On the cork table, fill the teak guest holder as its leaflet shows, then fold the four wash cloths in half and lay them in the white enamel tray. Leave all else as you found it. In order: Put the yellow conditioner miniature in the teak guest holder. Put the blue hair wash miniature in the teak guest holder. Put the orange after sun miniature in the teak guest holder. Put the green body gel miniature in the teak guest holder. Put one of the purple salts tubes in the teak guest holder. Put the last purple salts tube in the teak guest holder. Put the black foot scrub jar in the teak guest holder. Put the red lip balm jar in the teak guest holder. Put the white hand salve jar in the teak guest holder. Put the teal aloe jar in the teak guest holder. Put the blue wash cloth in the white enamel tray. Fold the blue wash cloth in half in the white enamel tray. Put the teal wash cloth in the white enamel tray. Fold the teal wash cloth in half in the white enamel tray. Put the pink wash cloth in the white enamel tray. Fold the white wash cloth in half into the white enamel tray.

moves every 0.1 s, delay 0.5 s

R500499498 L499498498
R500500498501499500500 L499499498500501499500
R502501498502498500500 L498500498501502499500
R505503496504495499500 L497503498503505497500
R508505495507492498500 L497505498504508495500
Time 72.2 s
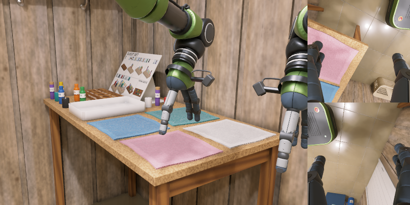C512 R569548382500600500559500581126t500425646i512574647m488574647e552464319 L518548430500600500442500419126t500575645i512426647m488426647e481460379

R511507493509489498500 L496508498505512493500
R513508492511487497500 L494508497506515492500
R514508490511485497500 L492508496507516492500
R514508488511483496500 L492507495508517492500
R513506486509483496500 L491505494508517493500
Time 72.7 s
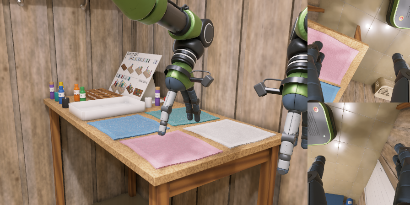C512 R569549382500600502556499583126t500425646i512574647m488574647e552465318 L518549430502600501440502420126t500575645i512426647m488426647e480462377

R512505484509482495500 L489503493508517494500
R511502482508482495500 L487500491508518495500
R511501480507482495500 L486497489508518495500
R510499479506482495500 L484495487508518496500
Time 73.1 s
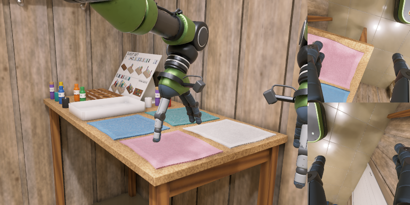C512 R573551381501599512545488588126t500425646i512574647m488574647e551471310 L517552430510599506429511430126t500575645i512426647m488426647e474470370

R509499477505482494500 L483493486507518497500
R508497475504482494500 L481491485508518498500
R508496474503482494500 L480489484508518499500
R507494472502481493500 L478486482508518500500
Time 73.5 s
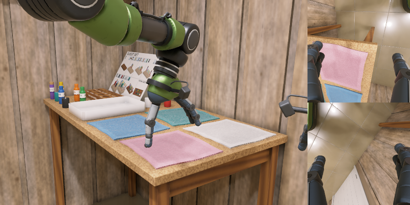C512 R579554376502597526521474594126t500425646i512574647m488574647e548477299 L513553428521597513416525451126t500575645i512426647m488426647e467477359

R507493470501481493500 L477484482508518501500
R506492468500481493500 L476481481508518502500
R505491467499482493500 L474480479508518502500
R504489466498482492500 L473477479508518503500
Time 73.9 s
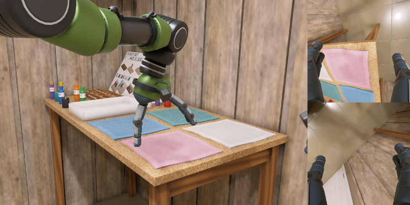C512 R583554368501594533498467594126t500425646i512574647m488574647e545482289 L507551423529594516409532474126t500575645i512426647m488426647e458483348

R504488464497482492500 L471475478508518504500
R504486463495482492500 L470472477508517506500
R503485462494483492500 L469471476508517507500
R503483460494483492500 L468468476508517507500
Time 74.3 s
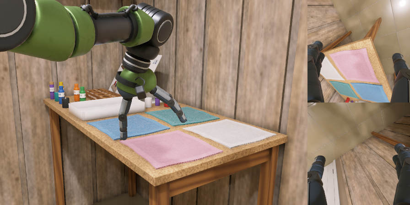C512 R586551358500594535473466590126t500425646i512574647m488574647e541486278 L500546417532593519405533498126t500575645i512426647m488426647e450487335

R503482459493483492500 L467466476508517507500
R502480457492484492500 L466464476508515508500
R502479457491484492500 L466463476508514509500
R501480460491486493500 L469465479507512509500
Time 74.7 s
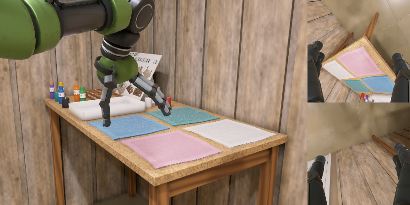C512 R587548347501594533453471583126t500425646i512574647m488574647e536487267 L491538410532593520406528520126t500575645i512426647m488426647e440488322

R501482466492488494500 L474470482506511508500
R501486475493492496500 L481478487505508506500
R501491483495495497500 L487485491503505504500
R500495491497497498500 L493492495
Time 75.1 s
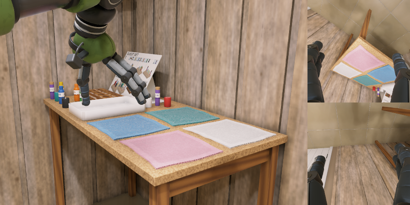C512 R589541331505597525431485571126t500425646i512574647m488574647e529488256 L478525400528593523411515544126t500575645i512426647m488426647e432486309

hold
R500499499
hold
hold
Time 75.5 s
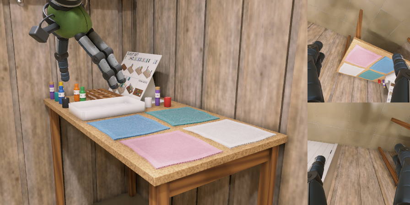C512 R590534318509598516420497560126t500425646i512574647m488574647e524487248 L468514393522594527418503557126t500575645i512426647m488426647e425483299

hold
B500501500
B501505499
B503511497
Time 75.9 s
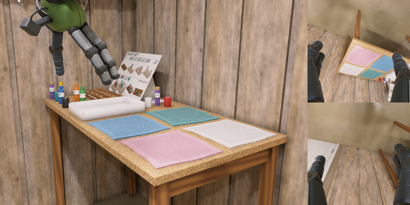C512 R590533316510598514419500558126t500425646i512574647m488574647e523486247 L467512392520594528419501558126t500575645i512426647m488426647e424482297

B505517496
B507522495
B508528494
L498500502 B509533493
B511537492
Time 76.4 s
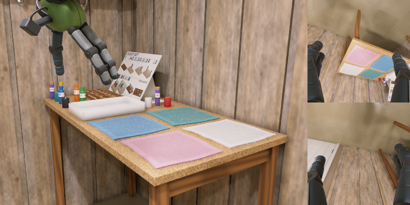C512 R590533316510598514419500559126t500425646i512574647m488574647e522486247 L466512393520594528419500558126t500575645i512426647m488426647e424482297

B512541490
B513546489
B515550488
B516554488
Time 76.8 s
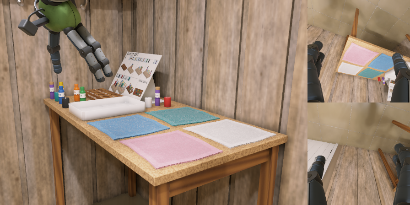C512 R585533322510598514420500560126t500425646i512574647m488574647e516486254 L462512400521594528420500559126t500575645i512426647m488426647e418482306

B517558487
B517561486
B519563486
B519565485
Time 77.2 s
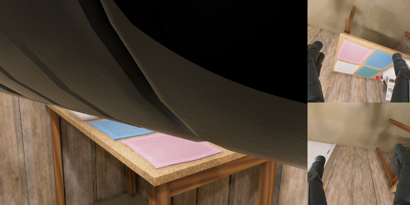C512 R574533335511598514422500562126t500425646i512574647m488574647e504486267 L454512417522594527421500562126t500575645i512426647m488426647e408482322

B520567485
B520569484
B521570484
B521571484
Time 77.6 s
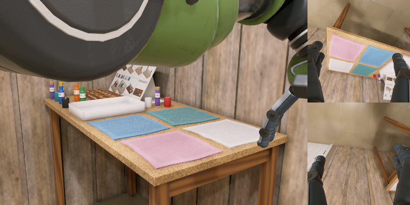C512 R560533352511598513424500565126t500425646i512574647m488574647e489486286 L443512439523594526424500565126t500575645i512426647m488426647e394482344

B521571484
B521571484
B521570484
B520569484
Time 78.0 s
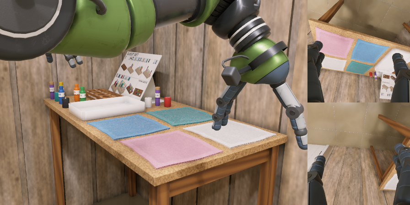C512 R545533372512598513427500569126t500425646i512574647m488574647e471486310 L432512464524594525427500568126t500575645i512426647m488426647e379482372

B520567484
B520565485
B519563486
B517561486
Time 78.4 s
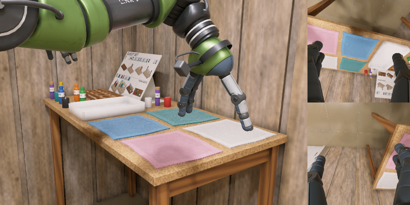C512 R532533391512598512430500572126t500425646i512574647m488574647e453486335 L423512488525594524430501571126t500575645i512426647m488426647e365482402

B516558486
B516554487
B515550489
R500500498 B513546490
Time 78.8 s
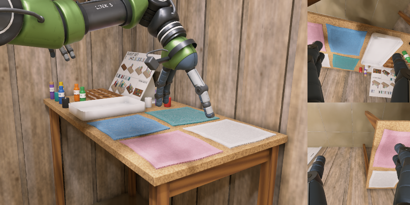C512 R517533415513598511434500575126t500425646i512574647m488574647e438486360 L414512518526594522434501575126t500575645i512426647m488426647e353482431

B512542491
B511537491
B510532492
B508527494
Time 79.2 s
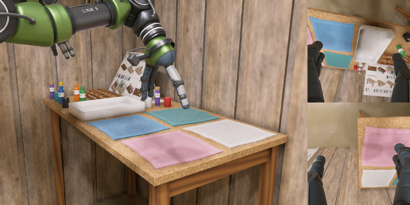C512 R507533434514598511437500578126t500425646i512574647m488574647e425486382 L408512540527594521437501578126t500575645i512426647m488426647e343482456

B506522495
B504517496
B503511497
B502506499
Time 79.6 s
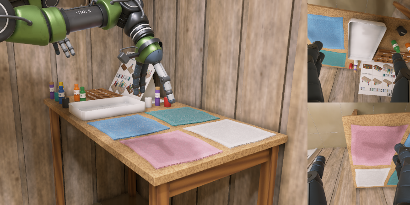C512 R500533447514598510439500580126t500425646i512574647m488574647e417486399 L404512556528594520439501579126t500575645i512426647m488426647e337482475

hold
hold
hold
hold
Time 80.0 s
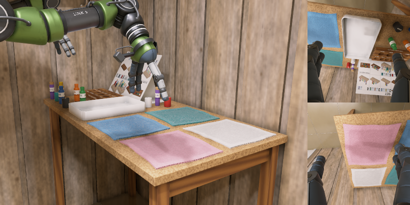C512 R497533454514599510441500580126t500425646i512574647m488574647e412486408 L403512565528594520440501580126t500575645i512426647m488426647e333482486

hold
hold
B502502500
B508509500
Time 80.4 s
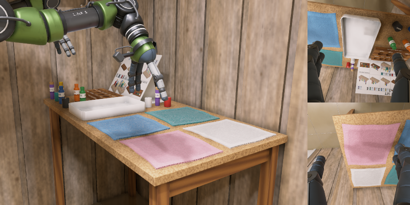C512 R497533454514598510441500580126t500425646i512574647m488574647e412486409 L403512565528594520440501580126t500575645i512426647m488426647e333482487

B516518500
B523527499
B530534499
B536540500
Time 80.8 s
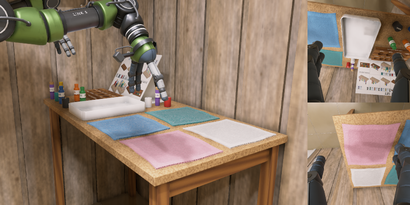C512 R497533454514598510441500580126t500425646i512574647m488574647e412486409 L403512565528594520440501580126t500575645i512426647m488426647e333482487

B540545500
B543549499
B544550499
B543549500
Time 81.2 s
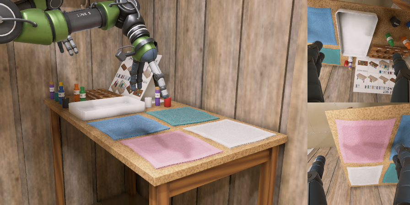C512 R498533464514598511441500581126t500425646i512574647m488574647e412486418 L404511575528594521440500580126t500575645i512426647m488426647e334482496

B541547500
B539544499
B535539499
B529533500
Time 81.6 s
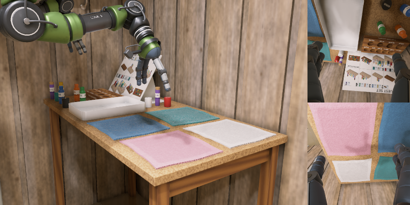C512 R500533491514598510441500581126t500425646i512574647m488574647e414486443 L406512602528594520440501580126t500575645i512426647m488426647e336482521

B522525500
B514516500
B506507500
hold
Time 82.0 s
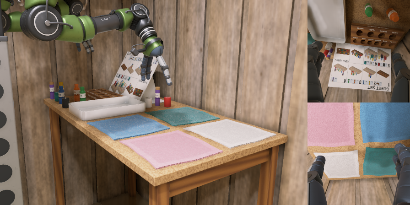C512 R503533518514599510441500581126t500425646i512574647m488574647e417486470 L409512629528594520441501580126t500575645i512426647m488426647e338482548

hold
hold
hold
hold
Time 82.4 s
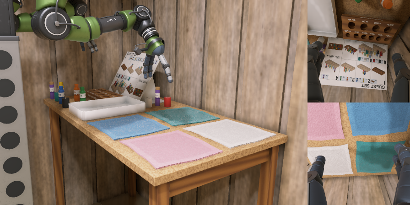C512 R504533531514599510441500581126t500425646i512574647m488574647e418486485 L410512642528594520441501580126t500575645i512426647m488426647e340482563

hold
hold
hold
hold
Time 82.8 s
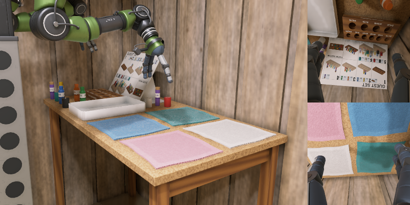C512 R503533529514598510441500581126t500425646i512574647m488574647e418486485 L410511640528594520441500580126t500575645i512426647m488426647e340482564

R499501498 L499501498
R499507499e500507500 L499507499e500507500
R500516500e500516500 L499516500e500516500
R500524501e500524500 L500524500e500523500
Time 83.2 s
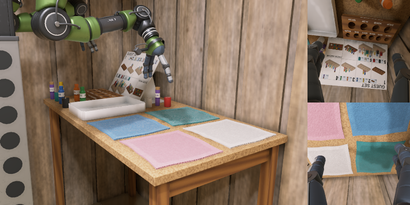C512 R504533531514599510441500581126t500425646i512574647m488574647e418486485 L410512642528594520441501580126t500575645i512426647m488426647e340482564

R500529500e500525500 L500529500e499525500
R499529500e500525500 L500529500e499525499
R499527499e500525500 L499526499e500525499
R499521499e500525500 L499521499e501526500
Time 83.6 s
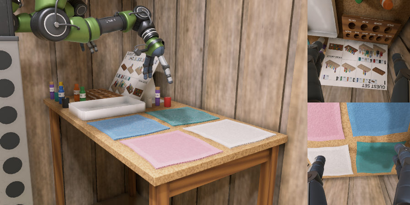C512 R504535530514598510441500581126t500425646i512574647m488574647e418487485 L410513641528594520441501580126t500575645i512426647m488426647e340482564

R499513499e500520500 L499513499e501521501
hold
R500500500
hold
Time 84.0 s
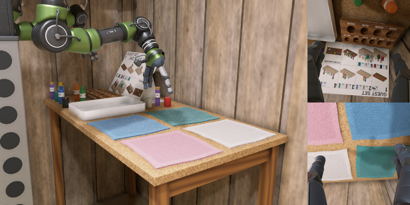C512 R504544530514599510441500581126t500425646i512574647m488574647e418495485 L410522641528594520441501580126t500575645i512426647m488426647e340491564

hold
hold
L498501503499500501500
L495502507498499502500
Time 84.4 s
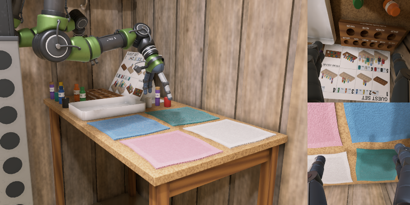C512 R504549530514598510441500581126t500425646i512574647m488574647e418503485 L410528641528594520441501580126t500575645i512426647m488426647e340498564

L491504514496499505500
L487506520495498508500
L483509527493498510500
L480511530492497512500
L476511531491497513500
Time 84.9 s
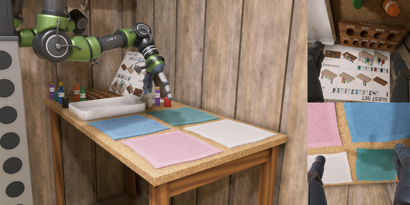C512 R504549530514598510441500581126t500425646i512574647m488574647e418503485 L410528641528594520441501580126t500575645i512426647m488426647e340498564

L473511529490496514500
L469510525491496513500
L466508520492496511500
L463507513493496509500
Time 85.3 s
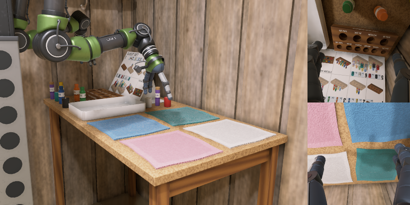C512 R504549530514598510441500581126t500425646i512574647m488574647e418503485 L405531649518598513439501579126t500575645i512426647m488426647e348501566

L461506508494496508500
L460505503495496507500
L460504500495496506500
L465503498496496506500
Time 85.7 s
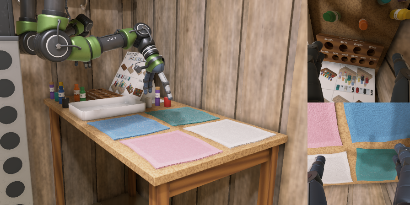C512 R504549530514599510441500581126t500425646i512574647m488574647e418503485 L394535659502600501435501576126t500575645i512426647m488426647e359503575

L471502498497497505500
L480502499498498504500
L486501499
hold
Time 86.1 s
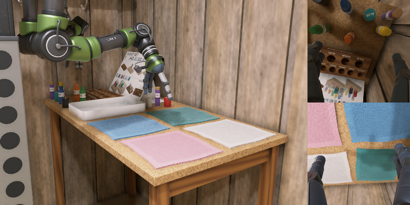C512 R504549530514598510441500581126t500425646i512574647m488574647e418503485 L380537662493600493431501573126t500575645i512426647m488426647e362504577

hold
L499499499500500500500
hold
hold
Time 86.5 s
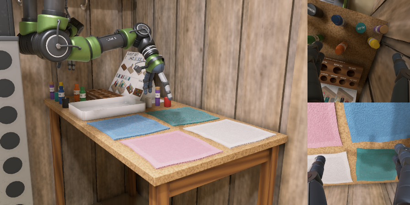C512 R504549530514598510441500581126t500425646i512574647m488574647e418503485 L370538661488599488429500570126t500575645i512426647m488426647e363504576

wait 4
L498500500t500491500i500509500m500509500
L498500500500499500500t500488500i500512500m500512500
L497501502501497499500t500489500i500511500m500511500
L496502503502495498500t500489499i500511499m500511499
L494503505502494498500t500489500i500511500m500511500
L494504505503494498500t500489500i500511500m500511500
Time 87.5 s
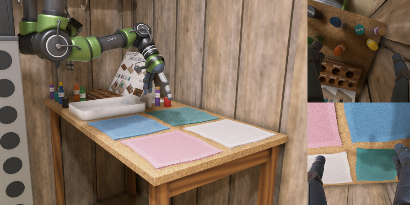C512 R504549530514598510441500581126t500425646i512574647m488574647e418503485 L369538661488599488429500570126t500575645i512426647m488426647e363504575

L494504506503493498500t500488500i500512500m500512500
L494505505503493498500t500488500i500512500m500512500
L493505505503493498500t500489500i500512500m500512500
L493506505503493498500t500488500i500512500m500512500
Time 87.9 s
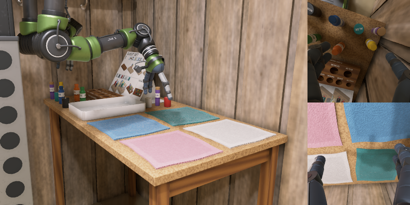C512 R504549530514598510441500581126t500425646i512574647m488574647e418503485 L368539662490599489426500567101t500560646i512442647m488442647e363504576

L494506505503493498500t500488500i500512500m500512500
L494507505502494498500t500496500i500502500m500502500
L494507505502494498500t500491498i500507499m500507499
L494508505502495498500t500496500i500504500m500504500
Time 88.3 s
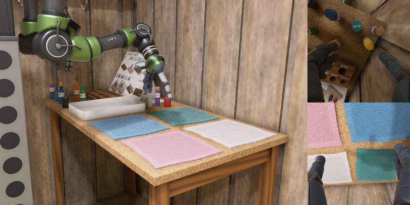C512 R504549530514598510441500581126t500425646i512574647m488574647e418503485 L366541664493599491421500561073t500546646i512456647m488456647e363504577

L494508505503495499500t500491498i500507499m500507499
L494508505502496499500t500481495i500516497m500516497
L494508504502496499500t500496500i500503500m500503500
L495508504502496499500t500506502i500497501m500497501
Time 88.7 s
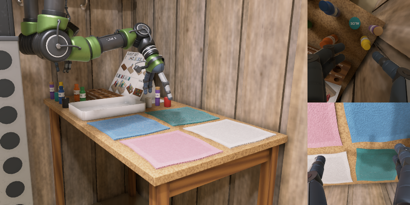C512 R504549530514598510441500581126t500425646i512574647m488574647e418503485 L365543666496600494416500555051t500535646i512466647m488466647e364504577

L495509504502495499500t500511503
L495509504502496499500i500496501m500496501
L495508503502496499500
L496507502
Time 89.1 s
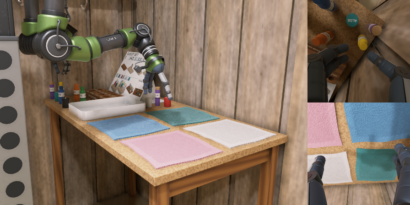C512 R504549530514598510441500581126t500425646i512574647m488574647e418503485 L362546668498600496413500549027t500521643i512477645m488477645e364504578

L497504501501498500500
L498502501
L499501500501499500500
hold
